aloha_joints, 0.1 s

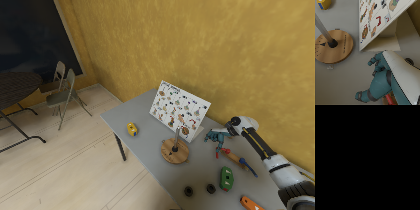R joints 8 53 86 79 -76 -1, 408 -436 89, -31 43 -85, 95 13 -28, 52, tips 15 1 124, 15 93 126, 6 43 74, -10 40 66, -21 39 60. Torso joints 387. Base. Camera 83 -27 722, 76 -19 -62, -24 -97 0
[0.136, 0.921, 1.492, 1.386, -1.328, -0.019, 0.55, 0.015, 0.001, 0.124, 0.015, 0.093, 0.126, 0.006, 0.043, 0.074, -0.010, 0.040, 0.066, -0.021, 0.039, 0.060, 0.387, 0.000, 0.000, 0.000]

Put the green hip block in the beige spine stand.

[0.141, 0.961, 1.424, 1.516, -1.403, -0.245, 0.55, 0.015, 0.000, 0.124, 0.015, 0.093, 0.126, 0.006, 0.044, 0.074, -0.010, 0.040, 0.066, -0.021, 0.039, 0.060, 0.387, 0.000, 0.000, 0.001]
